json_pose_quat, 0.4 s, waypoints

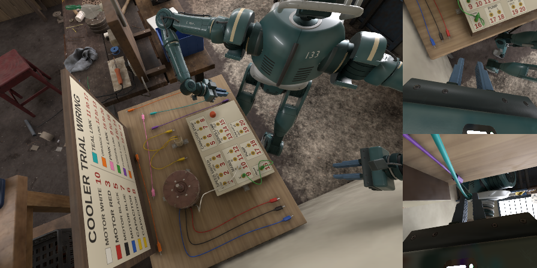R 143 -226 814, -51 68 -53, -78 -62 -4, 12. L 419 263 980, 9 -51 -85, -98 -19 0, 25. Base. Camera 698 -46 1598, -35 -23 -91, -40 91 -8
{"right": {"position": [0.143, -0.226, 0.814], "rotation": [0.228, -0.792, 0.370, 0.429], "gripper": 0.012}, "left": {"position": [0.419, 0.263, 0.980], "rotation": [0.173, 0.742, -0.614, 0.207], "gripper": 0.025}, "base": [0.000, 0.000, 0.000]}

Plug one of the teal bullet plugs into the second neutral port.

{"right": {"position": [0.217, -0.187, 0.872], "rotation": [0.291, -0.904, 0.201, 0.241], "gripper": 0.000}, "left": {"position": [0.420, 0.263, 0.980]}}
